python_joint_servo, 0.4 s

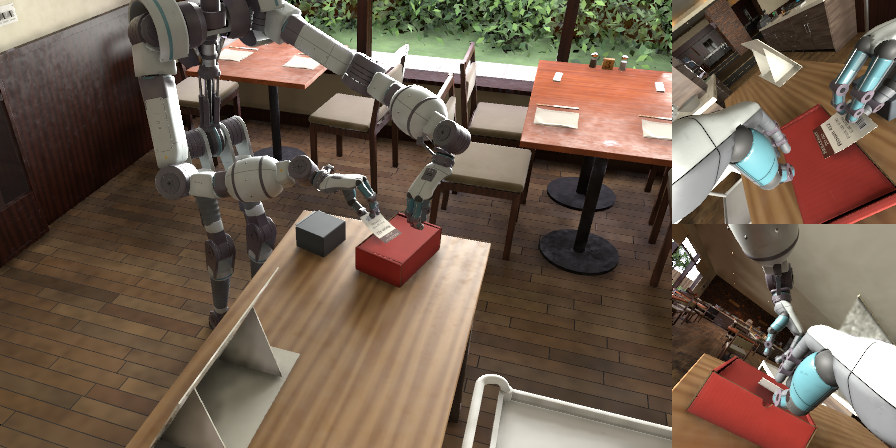R joints 29 11 -38 97 -28 -34 48, 767 64 134, 68 18 -71, 69 17 71, 12, tips 21 34 153, 30 66 155, 6 68 154. L joints 81 14 -60 29 95 -71 -72, 910 121 153, 0 0 -100, -24 97 0, 20, tips 22 -38 153, 30 -78 155, 6 -78 154. Torso joints 555. Base. Camera 1911 -1015 1111, -65 53 -54, 64 77 -1
right.servo_j([0.511, 0.199, -0.659, 1.690, -0.495, -0.595, 0.844])
right.gripper.move(0.012)
right.move_thumb(0.021, 0.034, 0.153)
right.move_index(0.030, 0.066, 0.155)
right.move_middle(0.006, 0.068, 0.154)
left.servo_j([1.411, 0.245, -1.047, 0.512, 1.651, -1.239, -1.254])
left.gripper.move(0.020)
left.move_thumb(0.022, -0.038, 0.153)
left.move_index(0.030, -0.078, 0.155)
left.move_middle(0.006, -0.078, 0.154)
torso.move(0.555)
base.move(0.000, 0.000, 0.000)

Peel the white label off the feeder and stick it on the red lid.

right.servo_j([0.505, 0.198, -0.658, 1.691, -0.501, -0.593, 0.845])
right.gripper.move(0.000)
right.move_thumb(0.022, 0.046, 0.151)
right.move_index(0.029, 0.061, 0.152)
right.move_middle(0.006, 0.066, 0.153)
left.servo_j([1.406, 0.248, -1.048, 0.520, 1.650, -1.237, -1.251])
left.move_middle(0.006, -0.078, 0.155)
